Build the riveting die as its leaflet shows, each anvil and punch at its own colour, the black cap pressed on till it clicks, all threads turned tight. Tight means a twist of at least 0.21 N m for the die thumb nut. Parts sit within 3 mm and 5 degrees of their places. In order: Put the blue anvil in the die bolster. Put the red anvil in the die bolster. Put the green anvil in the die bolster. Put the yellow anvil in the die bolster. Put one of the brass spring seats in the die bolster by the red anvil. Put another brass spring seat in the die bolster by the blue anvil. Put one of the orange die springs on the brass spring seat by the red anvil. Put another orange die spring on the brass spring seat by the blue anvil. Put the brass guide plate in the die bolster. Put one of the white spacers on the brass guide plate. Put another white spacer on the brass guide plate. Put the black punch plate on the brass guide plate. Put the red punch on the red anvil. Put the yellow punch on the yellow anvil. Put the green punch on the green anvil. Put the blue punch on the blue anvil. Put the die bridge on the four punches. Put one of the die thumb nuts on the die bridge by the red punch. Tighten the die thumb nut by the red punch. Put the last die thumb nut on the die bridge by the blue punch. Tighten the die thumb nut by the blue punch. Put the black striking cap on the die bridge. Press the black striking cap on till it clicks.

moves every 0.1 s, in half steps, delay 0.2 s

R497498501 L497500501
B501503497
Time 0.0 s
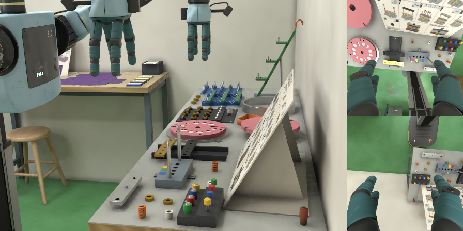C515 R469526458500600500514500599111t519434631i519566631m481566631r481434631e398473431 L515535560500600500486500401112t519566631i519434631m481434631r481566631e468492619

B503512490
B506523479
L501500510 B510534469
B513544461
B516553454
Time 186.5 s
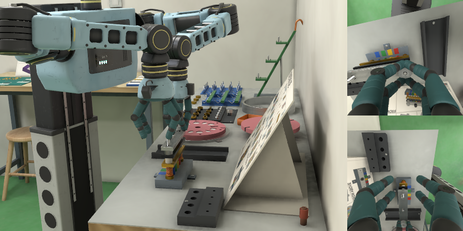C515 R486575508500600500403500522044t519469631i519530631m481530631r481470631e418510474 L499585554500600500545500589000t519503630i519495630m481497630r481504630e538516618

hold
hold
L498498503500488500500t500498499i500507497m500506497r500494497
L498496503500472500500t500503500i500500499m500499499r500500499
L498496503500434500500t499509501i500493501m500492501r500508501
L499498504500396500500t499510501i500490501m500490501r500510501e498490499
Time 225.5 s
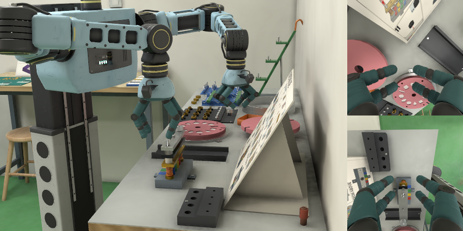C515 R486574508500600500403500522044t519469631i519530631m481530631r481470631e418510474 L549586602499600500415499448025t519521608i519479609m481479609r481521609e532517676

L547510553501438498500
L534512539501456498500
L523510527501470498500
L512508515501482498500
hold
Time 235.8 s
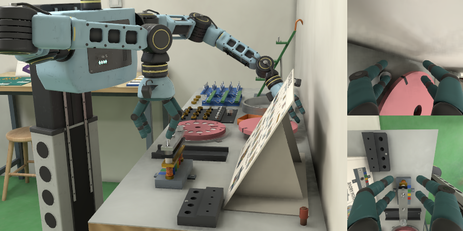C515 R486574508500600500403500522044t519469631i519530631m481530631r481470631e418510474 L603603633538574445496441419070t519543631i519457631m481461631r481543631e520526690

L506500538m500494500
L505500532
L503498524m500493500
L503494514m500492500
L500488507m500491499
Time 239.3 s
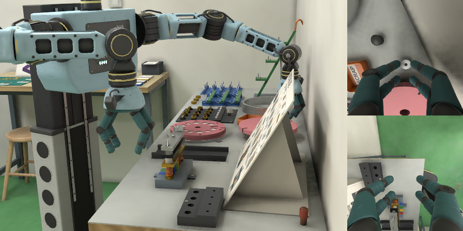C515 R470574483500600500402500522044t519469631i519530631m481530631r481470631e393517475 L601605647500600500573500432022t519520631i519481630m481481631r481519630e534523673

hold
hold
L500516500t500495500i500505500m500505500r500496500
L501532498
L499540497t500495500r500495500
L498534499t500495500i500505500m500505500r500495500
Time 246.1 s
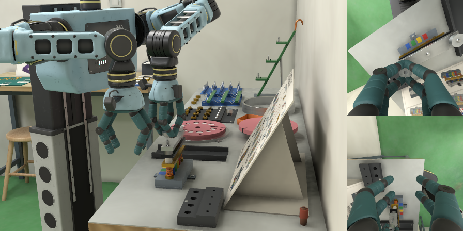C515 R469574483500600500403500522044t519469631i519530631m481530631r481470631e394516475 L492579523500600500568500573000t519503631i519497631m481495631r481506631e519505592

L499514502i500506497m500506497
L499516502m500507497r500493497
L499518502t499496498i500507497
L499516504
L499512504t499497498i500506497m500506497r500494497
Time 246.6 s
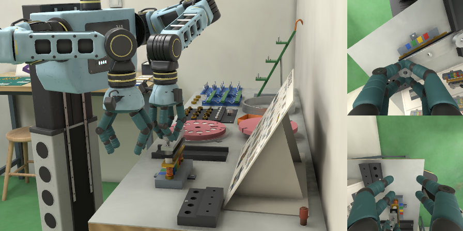C515 R469574483500600500403500522044t519469631i519530631m481530631r481470631e394516475 L492582522500600500568500573000t519503631i519497631m481496631r481506631e519507591

hold
Lt500496499i500507497m500507497r500493497
Lt500495498i500509496m500509496r500491496
hold
Lt499498499i500505497m500505498r500495498
Lt499497499i500507497m500506498r500494498
L499500504500512500500m500507497
L499500504500534500500i500506498m500506498r500495498
L499500504500570500500t499498499i500505498m500505498
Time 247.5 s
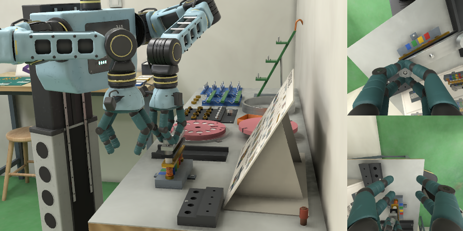C515 R469575482500600500403500522044t519469631i519530631m481530631r481470631e394516475 L492584522500600500568500573000t519503631i519496631m481495631r481506631e519507591

L499500504500606500500r500495498
L499500504500634500500
L499500504500648500500i500506497m500505497
L499500504498654499500r500494497
L499500504498656499500t500497499m500506497
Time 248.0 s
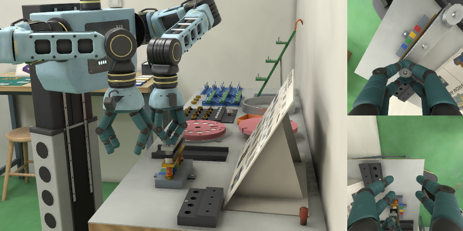C515 R469574482500600500403500522044t519469631i519530631m481530631r481470631e394516475 L492584522499600500598500521000t519502630i519496631m481496631r481506631e520510592

L499500504498656499500i500507497r500493497
L501500503500656500500
L501500503500656500500i500507497r500493497
L501500503500656500500i500506497m500505498r500494497
L501500503500656500500t499498499
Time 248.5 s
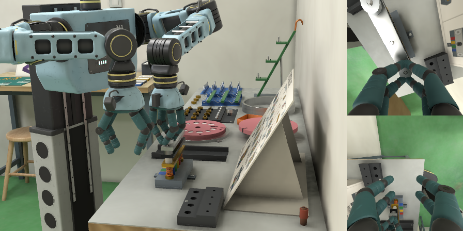C515 R469574483500600500403500522044t519469631i519530631m481530631r481470631e394516475 L492584523500600500565500424000t520503631i519496631m481496631r481506631e521513592

L501500503498656499500
L499500504498656499500t499497498i500507497r500493497
L498500503500656500500m500506497
L498500503500656500500i500508497m500507497r500492497
L498500503500656500500t499495498i500509496m500508496r500491496
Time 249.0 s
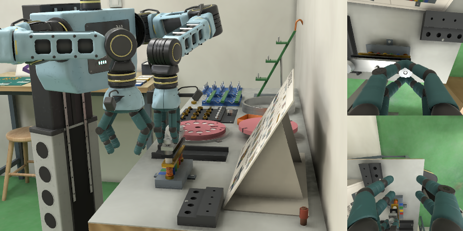C515 R470574483500600500403500522044t519469631i519530631m481530631r481470631e394516475 L492584523500600500463500407000t519502630i519496631m481496631r481506631e522516592

L498500503499656502500
L498500503500656500500t499496498
L498500503500656500500t499497499i500508496m500506497r500493497
L498500503500656500500r500492497
L498500503500656500500i500509496m500507497
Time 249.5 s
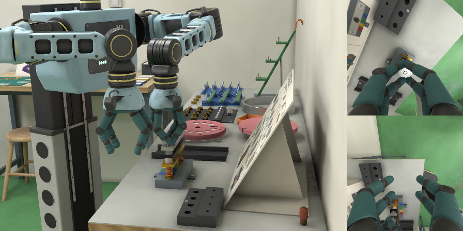C515 R470574483500600500403500522044t519469631i519530631m481530631r481470631e393516475 L492584522500600500401500490000t519502630i519496631m481497630r481506631e522518592

L498500503500656500500i500508496m500506497r500493497
L499500504500656500500t499498499i500507497m500505498r500494498
L499500504502658501500
L499500504502658501500
L498500503500656500500r500494497
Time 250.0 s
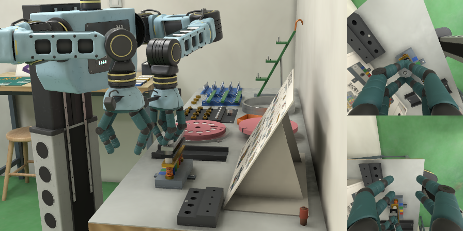C515 R469574483500600500403500522044t519469631i519530631m481530631r481470631e393516475 L492584522500600500445501583000t519502630i519495631m481496631r481506631e522519592

L498500503500630500500m500505498
L499500504500584500500
Lm500505497
hold
Lm500506497
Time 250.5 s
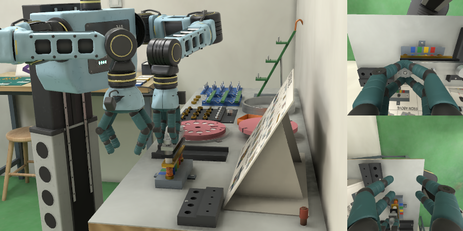C515 R470574483500600500403500522044t519469631i519530631m481530631r481470631e394516475 L492584522500600500529500596000t519502630i519495631m481496631r481506631e522520592

Li500508496r500493497
hold
L499500504500490500500t499501499i500504497m500503498r500497498
L499500504500474500500t499507501i500496500m500495500r500504500
L499500504500436500500t500512501i500490500m500490500r500509500
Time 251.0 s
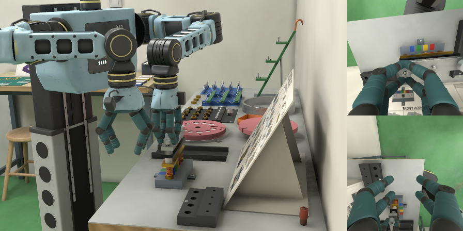C515 R469575482500600500403500522044t519469631i519530631m481530631r481470631e394516475 L492584522500600500532500595000t519502630i519496631m481496631r481505631e522520592

L499498504500398500500t500512502i500489501m500490501r500509501
L499498502498370499500t500508501i500490501m500491501r500509501e497488498
L499498502498356499500t500503500i500493501m500496501r500504501
L499500502500352500500t500500499i500498500m500499500r500501500
L501498503500350500500i500501500
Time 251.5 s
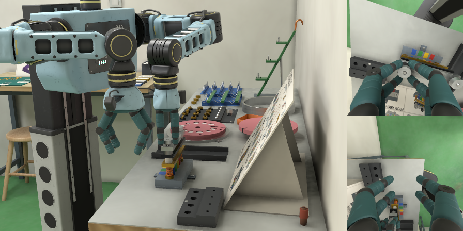C515 R470574483500600500402500522044t519469631i519530631m481530631r481470631e394516475 L492584523500600500476500597014t519515632i519485631m481485631r481515631e522519592

L501498503500350500500
L499498504500350500500m500501500
L498498503498350499500
L498500503498350499500
L501500503498350499500
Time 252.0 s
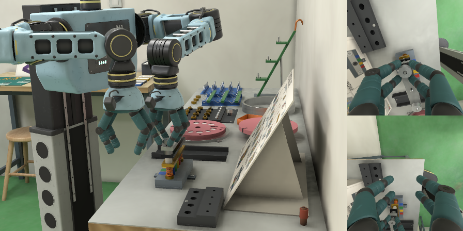C515 R470574483500600500403500522044t519469631i519530631m481530631r481470631e394516475 L492584523500600500404500528013t519515631i519485631m481485631r481515631e522518592

L501498503500350500500
L501498503500350500500
L499498502500350500500
L498500503500350500500
L498500503500350500500
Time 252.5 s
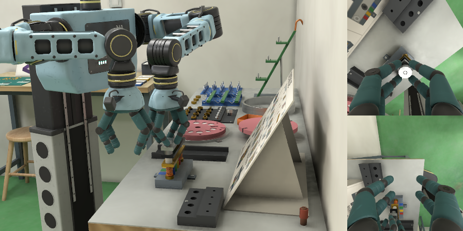C515 R470574483500600500403500522044t519469631i519530631m481530631r481470631e394516475 L492584522500600500428500431013t519515631i519485631m481486631r481515631e522516592

L499498504500350500500
L501498503500350500500
L501498503500350500500e495486497
L501498503500350500500
L499498502500350500500
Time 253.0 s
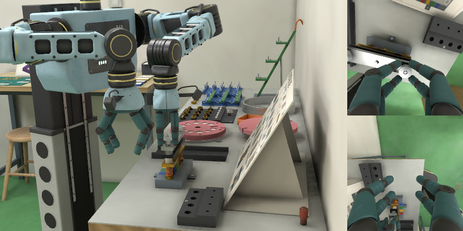C515 R469574483500600500403500522044t519469631i519530631m481530631r481470631e394516475 L492584523500600500523500403013t519515631i519485631m481486631r481515631e521514592

L499500504501350498500
L498498503500350500500
L498500503500350500500
L501498503500350500500
L501498503500350500500
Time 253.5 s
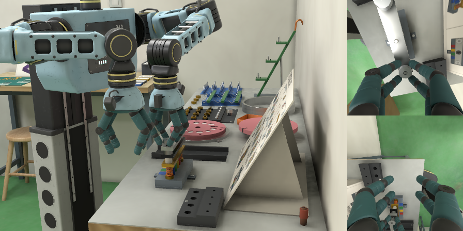C515 R469574483500600500403500522044t519469631i519530631m481530631r481470631e394516475 L492584523500600500596500472013t519515631i519485631m481486631r481515631e520511592

L501498503500350500500
L498500503500358500500
L501498503500396500500
hold
L501498503500476500500
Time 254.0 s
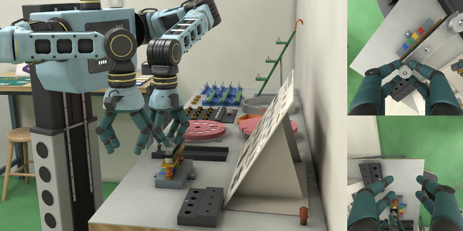C515 R469574483500600500403500522044t519469631i519530631m481530631r481470631e394516475 L492584522500600500574500567013t519515631i519485631m481486631r481515631e519508591

hold
hold
hold
hold
Lt500496501i500506500m500505500r500495500
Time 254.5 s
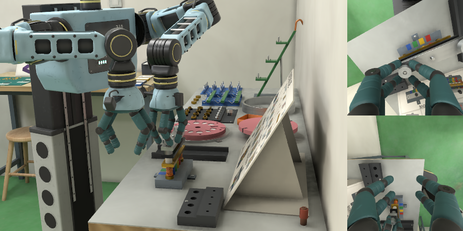C515 R469574483500600500403500522044t519469631i519530631m481530631r481470631e394516475 L492584522500600500562500579013t519515631i519485631m481486631r481515631e519508591

L498500503500502500500
L499500504500504500500t500495500i500506500m500505500r500495500
L499500504500506500500t500494500i500506500m500506500r500495500
L501500503498508499500t500494500i500506500m500501500r500495500
L501500503498512499500t500499499i500503499m500503499r500498499
L501500503500528500500t500497498i500507497m500507497r500493497
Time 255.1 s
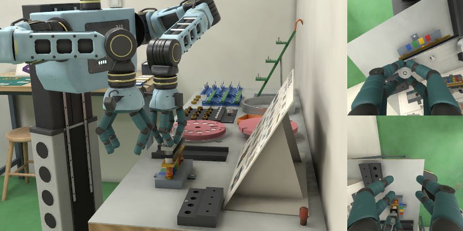C515 R469574482500600500403500522044t519469631i519530631m481530631r481470631e394516475 L492584523500600500564500577000t519507632i519492632m481490632r481510632e519508591

L499500502500550500500t500497497i500508495m500509496r500492496
L499500502500586500500
L499498504500618500500t500496498i500508496m500508497r500493497
L499498504500642500500t499495499i500509497m500508497r500492497
L499498504500652500500t499495498i500510496m500509496r500491496
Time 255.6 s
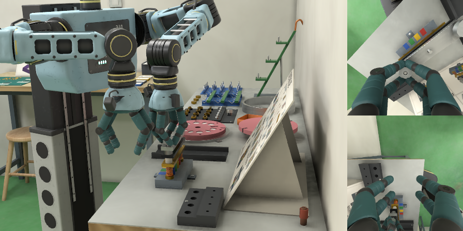C515 R469575482500600500403500522044t519469631i519530631m481530631r481470631e394516475 L492584522500600500590500544000t519506630i519494630m481494630r481507630e520510591

L499498504500656500500t500495498
L498498503500656500500t500495498i500510495m500509496
L498498503500658500500
L501498503500658500500i500508496
L501498503500658500500r500492496
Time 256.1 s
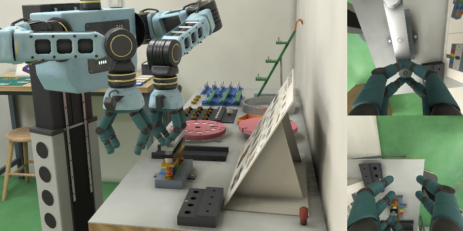C515 R470574482500600500403500522044t519469631i519530631m481530631r481470631e394516475 L492584522500600500582500443000t519504629i519497630m481496630r481505630e521513592

L501498503500658500500
L499498502500658500500
L498498503500658500500
L498498503500656500500
L498498503499656502500
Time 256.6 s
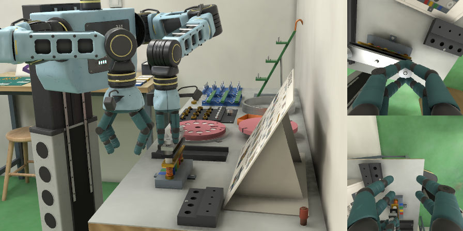C515 R470574483500600500403500522044t519469631i519530631m481530631r481470631e394516475 L492584523500600501486501401000t519504629i519496630m481497630r481505630e521516592

L498498503499658502500
L498498503499658502500
L498498503500658500500
L498498503500658500500
L498498503500658500500
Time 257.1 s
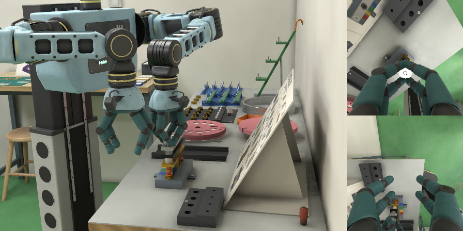C515 R470575483500600500403500522044t519469631i519530631m481530631r481470631e393516475 L492584522500600500406500467000t519504629i519496630m481497630r481505630e522518592

L498498503500658500500
L498498503500658500500
L498498503500658500500
L499498504500656500500
L499498504500656500500
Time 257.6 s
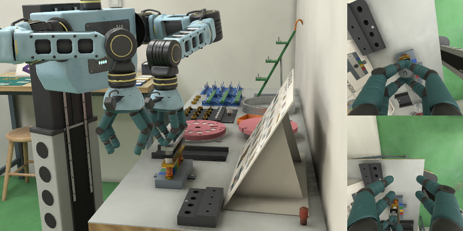C515 R470574482500600500403500522044t519469631i519530631m481530631r481470631e393516475 L492585522500600500428500569000t519503629i519496630m481496630r481505629e522519592

L499498504500658500500
L499498504502650501500
L499498504500610500500
hold
hold
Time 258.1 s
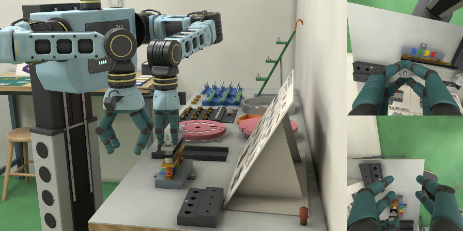C515 R469575482500600500403500522044t519469631i519530631m481530631r481470631e393516475 L492585522500600500522500598000t519503629i519496630m481496630r481505629e522520593

L499498504500508500500
hold
hold
hold
L499496504501490498500t499498499i500507496m500506497r500494497
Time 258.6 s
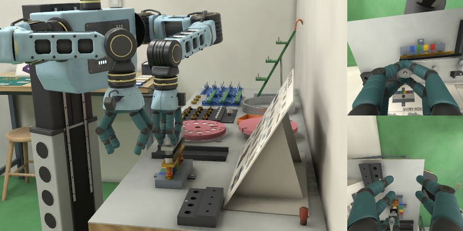C515 R469575482500600500403500522044t519469631i519530631m481530631r481470631e393516475 L492585522500600500533500594000t519503629i519496630m481496630r481505629e522521593

L499496504501474498500t499503500i500500499m500499499r500500499
L499496504500436500500t499509502i500492501m500492501r500507502
L499496504500396500500t500510502i500490501m500490501r500509502
L499498504498368499500t500509501i500489501m500491501r500510502
L499498502498356499500i500490501m500493500r500509501e497488498
L499500502498352499500t500501500i500494501m500498500r500504500
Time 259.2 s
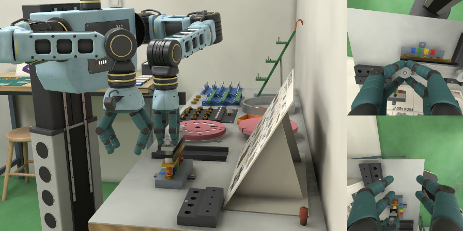C515 R469574483500600500403500522044t519469631i519530631m481530631r481470631e394516475 L492584523500600500496500600006t519512631i519490630m481488631r481511631e522520592

L499498502500350500500i500499500r500501500
L499498502500350500500i500502500r500498500
L501498503500350500500m500501500
L499500504498350499500r500499500
L499500504498350499500
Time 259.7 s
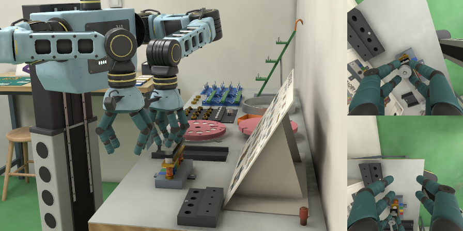C515 R469574483500600500403500522044t519469631i519530631m481530631r481470631e394516475 L492584522500600501412500547014t519515631i519484631m481485631r481515631e522518592

L499498504498350499500
L501498503500350500500
L499498502500350500500
L499498502500350500500
L498498503498350499500
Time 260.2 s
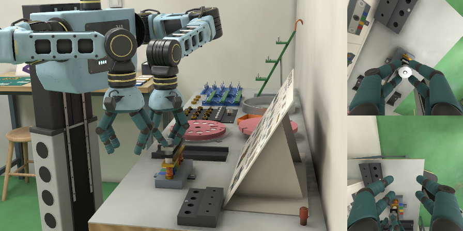C515 R469574483500600500403500522044t519469631i519530631m481530631r481470631e394516475 L492584523500600500415500448013t519514631i519485631m481485631r481515631e522517592

L499498504498350499500
L499500504498350499500
L501500503500350500500
L501500503500350500500e493486496
L499498502500350500500
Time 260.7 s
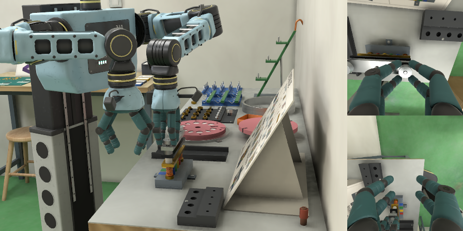C515 R469574483500600500403500522044t519469631i519530631m481530631r481470631e394516475 L492584523500600500503500400013t519514631i519485631m481485631r481515631e521515592

L499498502500350500500
L501498503500350500500
L499498504500350500500
L499498504500350500500
L498498503500350500500
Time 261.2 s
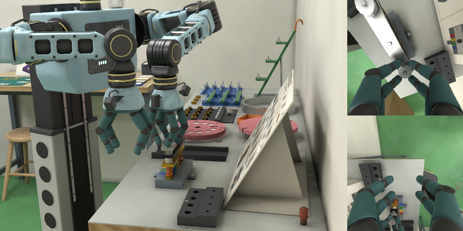C515 R469574483500600500403500522044t519469631i519530631m481530631r481470631e394517475 L492584522500600500588500452013t519514631i519485631m481485631r481515631e520512592

L499498502500350500500
L499500502500350500500
L501500503500356500500
L501498503498396499500
L499498504500440500500
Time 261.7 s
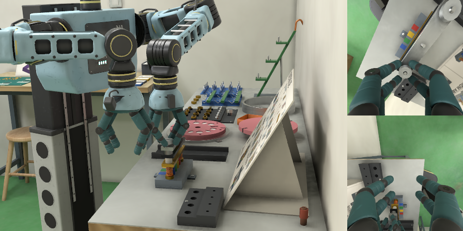C515 R469574483500600500403500522044t519469631i519530631m481530631r481470631e394517475 L492584522500600500585500552013t519514631i519485631m481485631r481515631e519509591

hold
hold
hold
hold
L499500502498502499500t500495500i500505500m500504500r500495500
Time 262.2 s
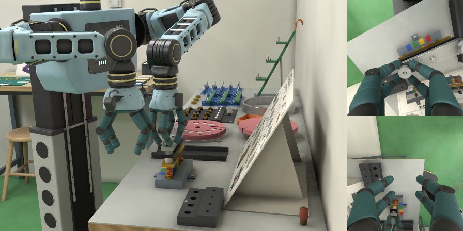C515 R469574483500600500403500522044t519469631i519530631m481530631r481470631e394517475 L492584523500600501561499579013t519514631i519485631m481485631r481515631e519508591

hold
L501500503500504500500t500495500i500505500m500505500r500495500
L501498503500506500500t500495500i500505500m500505500r500494500
L501498503500508500500t500495500i500505500m500505500r500494500
L501498503500512500500t500499499i500502499m500502499r500498499
L498500503500528500500t500496498i500506497m500506497r500493497
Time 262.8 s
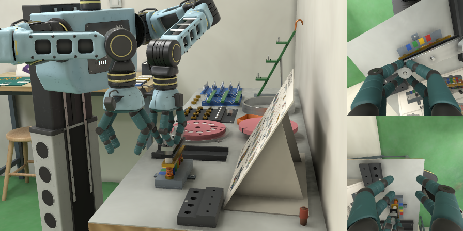C515 R469574483500600500403500522044t519469631i519530631m481530631r481470631e394517475 L492584523500600500563499578002t519508632i519491632m481490631r481510632e519508591

L498500503499550502500t500494496i500511494m500510495r500489494
L498498503499586502500i500510495
L499498504500618500500t500494498i500510496
L499498504500642500500i500509496m500508496r500491496
L498498503500652500500
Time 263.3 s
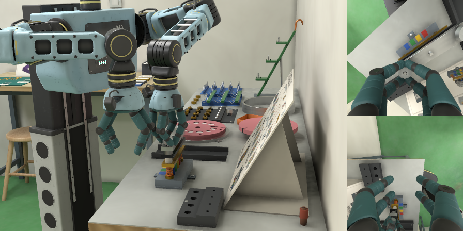C515 R470575482500600500403500522044t519469631i519530631m481530631r481470631e394517475 L492585522500600500585500553000t519506630i519494630m481493630r481506630e520510591

L498498503500656500500
L498498503500658500500
L499498504500658500500m500508497
L499498504500658500500
L499498504500658500500
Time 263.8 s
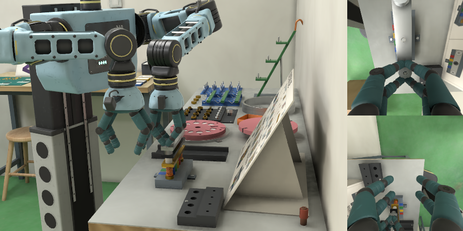C515 R470574482500600500403500522044t519469631i519530631m481530631r481470631e393517475 L492585522500600501588500452000t519505630i519493630m481494630r481506630e521513592

L499498504500658500500
L501498503499656502500t499494497i500510496
L501498503499656502500m500506497
L501498503499658502500
L499498502498658499500
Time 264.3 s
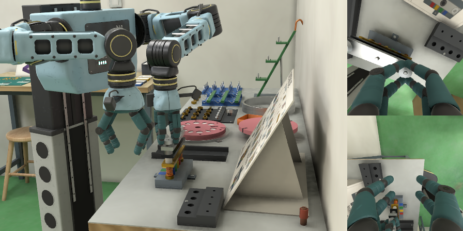C515 R469574483500600500403500522044t519469631i519530631m481530631r481470631e394517475 L492585523500600501497501400000t519505630i519493630m481496629r481504630e521516592

L498498503498658499500
L498498503500658500500
L499498502500658500500
L498496503500658500500
L498496503500658500500
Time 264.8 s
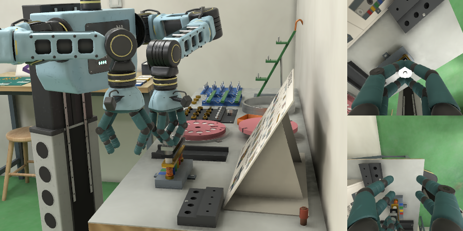C515 R470574483500600500403500522044t519469631i519530631m481530631r481470631e394517475 L492585523501600500410501457000t519505630i519493631m481496629r481504630e522518592

L498498503502658501500
L498498503502658501500
L498498503502656501500
L498496503500656500500
L498496503500658500500
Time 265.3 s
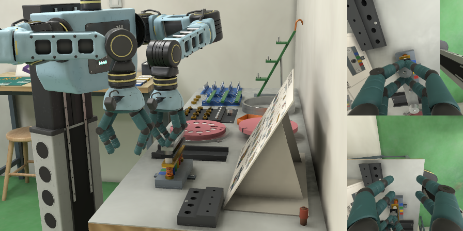C515 R470575482500600500403500522044t519469631i519530631m481530631r481470631e393517475 L492585522500600500421500561000t519505630i519493631m481496629r481504630e522519592

L498496503500658500500
L498498503500650500500
L498498503500608500500
L499496504500562500500
hold
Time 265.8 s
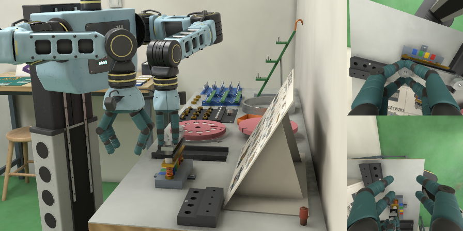C515 R470575482500600500403500522044t519469631i519530631m481530631r481470631e393517475 L492585522500600500515500599000t519505630i519493631m481496629r481504630e522521592

hold
Lt500495498i500509496m500505498r500494497
Lt500497499i500507497m500503499r500496498
L498496503500494500500t500498499i500506498m500502499r500497499
L498496503500486500500t499502500i500500499m500497500r500503500
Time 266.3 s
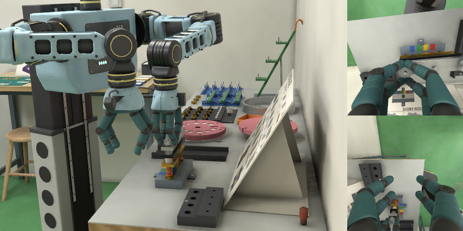C515 R470575482500600500403500522044t519469631i519530631m481530631r481470631e393517475 L492585522500600500532500595000t519505630i519493631m481496630r481504630e522521593

L498496503500458500500t499507500i500495500m500492501r500508501
L498498503500418500500t499508500i500493500m500491501r500510501
L498498503500382500500t500508500i500492500m500491501r500510501e497488498
L499500504500362500500t500504501i500493501m500495501r500508501
L501500503500354500500i500497500m500498500r500503500
